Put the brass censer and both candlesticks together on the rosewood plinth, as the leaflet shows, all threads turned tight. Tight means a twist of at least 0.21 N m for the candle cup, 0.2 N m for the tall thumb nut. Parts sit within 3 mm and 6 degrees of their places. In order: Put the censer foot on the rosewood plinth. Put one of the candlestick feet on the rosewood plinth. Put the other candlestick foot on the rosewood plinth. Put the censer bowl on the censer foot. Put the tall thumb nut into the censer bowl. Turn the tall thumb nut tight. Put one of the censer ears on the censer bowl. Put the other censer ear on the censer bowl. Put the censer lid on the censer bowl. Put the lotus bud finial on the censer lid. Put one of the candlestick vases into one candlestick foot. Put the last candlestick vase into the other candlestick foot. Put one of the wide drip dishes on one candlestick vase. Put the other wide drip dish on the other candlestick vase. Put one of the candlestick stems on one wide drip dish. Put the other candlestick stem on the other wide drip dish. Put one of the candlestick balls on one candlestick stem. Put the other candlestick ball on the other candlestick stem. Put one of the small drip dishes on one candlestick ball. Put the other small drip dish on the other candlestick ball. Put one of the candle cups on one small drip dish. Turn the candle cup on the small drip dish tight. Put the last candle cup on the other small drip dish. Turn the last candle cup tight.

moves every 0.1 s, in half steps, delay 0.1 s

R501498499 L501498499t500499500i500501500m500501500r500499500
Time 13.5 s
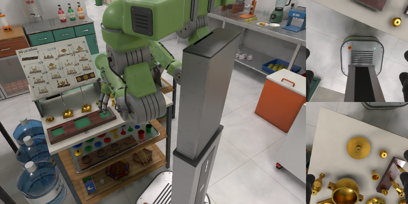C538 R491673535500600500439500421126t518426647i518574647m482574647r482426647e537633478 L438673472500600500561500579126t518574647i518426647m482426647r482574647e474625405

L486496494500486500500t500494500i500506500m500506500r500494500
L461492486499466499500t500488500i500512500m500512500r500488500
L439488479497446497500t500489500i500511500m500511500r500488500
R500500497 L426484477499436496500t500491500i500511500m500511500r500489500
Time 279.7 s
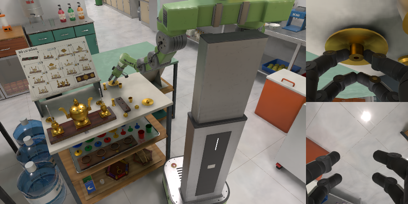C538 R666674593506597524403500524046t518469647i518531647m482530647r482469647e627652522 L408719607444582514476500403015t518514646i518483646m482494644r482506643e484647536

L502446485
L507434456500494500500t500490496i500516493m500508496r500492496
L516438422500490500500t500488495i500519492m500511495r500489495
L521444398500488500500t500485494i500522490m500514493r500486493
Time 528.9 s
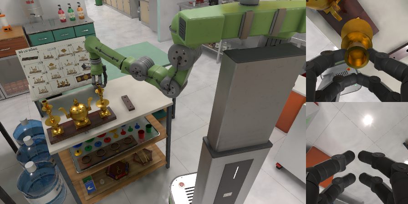C538 R677675550506597524403500523004t519490646i518510646m482510647r482490647e639655480 L418664504501600500517500599022t520518646i518481646m482495641r482505641e483617467

L502492493500530503500i502545472
L503492495500524503500i502545472
L503492497501512501500i502545471
Li503545471
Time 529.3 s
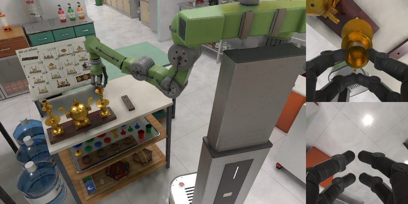C538 R677675550506597524403500523004t519490646i518510646m482510647r482490647e639655480 L418664504500600500530500595022t520518646i518480646m482495641r482505641e484617467

Li503545471
L501494499501506501500i503545471
L502494496501518501500i503545471
L500494494500530503500i503545471
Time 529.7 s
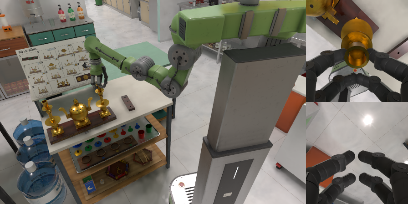C538 R677675549506597524403500523004t519490646i518510646m482510647r482490647e639655480 L418664504500600500532500595022t520518646i518481646m482495641r482505641e484617467

L502494496500526503500i503545471
Li503545471
L503494497t498469483i503544471
Li503544471
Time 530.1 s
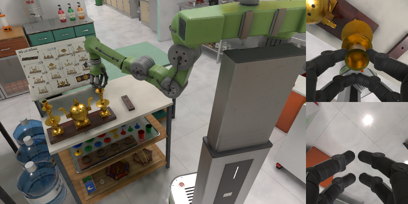C538 R676675550506597524403500523004t519490646i518510646m482510647r482490647e639655480 L417663503499600500544500590021t519518646i518481646m482495641r482505641e484616466

Lt499476489i503535481m500522487r500478487
Lt500491497i501513495m500508496r500492496
L506494498t501500500i500500501m500499500r500501500
Lt501501500i500499500
Lt500501500i500499500m500499500r500501500
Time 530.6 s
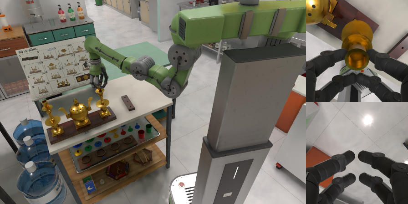C538 R677675549506597524403500523004t519490646i518510646m482510647r482490647e639655480 L417663503499600500545500590025t519520646i518479647m482493642r482506641e484616466

Lt500502499i500499499m500499500r500501500
Lt500506499i500496499m500492501r500508501
Lt500508500i500493499m500485503r500515503
Lt499505501i500493500m500484504r500516504
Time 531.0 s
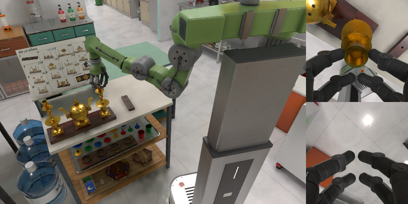C538 R677675549506597524403500523004t519490646i518510646m482510647r482490647e639655480 L418663503499600500545500589035t519526646i518474646m482486643r482514643e484616466

Li500497500m500488503r500513503
L501494499i500500501m500493502r500508502
L500472497m500496501
L503450497500496500500i500501500
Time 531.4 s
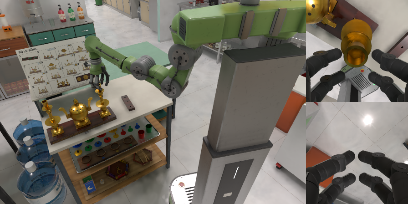C538 R677675549506597524403500523004t519490646i518510646m482510647r482490647e639655480 L418662503499600500545500589041t518528647i518471647m482474646r482526646e484616466

L506440498500476497500i500501500e490476506
L509446498498452494500e487482509
L508466500498438494500m500499500e487490509
L511492503499434493500e494496505
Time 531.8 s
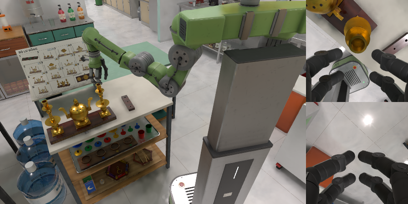C538 R677675549506597524403500523004t519490646i518510646m482510647r482490647e639655480 L419651503501600499524500597040t518528647i518472647m482473646r482527646e483611467

L519508507499432493500e501508501
L528514510500432492500e507514502
L533516516502432493500e514516501
L536516516503432495500e519514497
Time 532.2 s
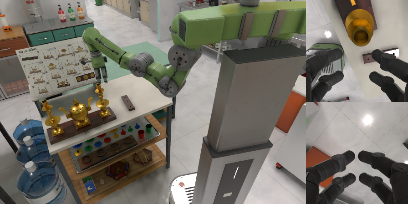C538 R677675549506597524403500523004t519490646i518510646m482510647r482490647e639656480 L423653505506600501476500597040t518527647i518472647m482472646r482527646e483612468

L537518515503432495500e522518494
L539520511503432495500e525526492
L538520506503432495500
L538518501503432495500
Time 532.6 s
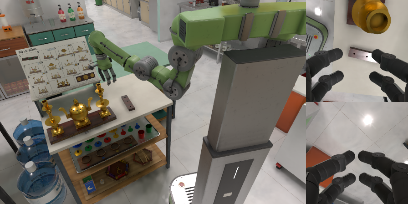C538 R677675549506597524403500523004t519490646i518510646m482510647r482490647e639656480 L430657509508599507433500574040t518527647i518472647m482472646r482527646e488616467

L539520495506432495500
Re500498500 L539520490507432496500e540546475
L539520484506430498500
L537518481506432498500
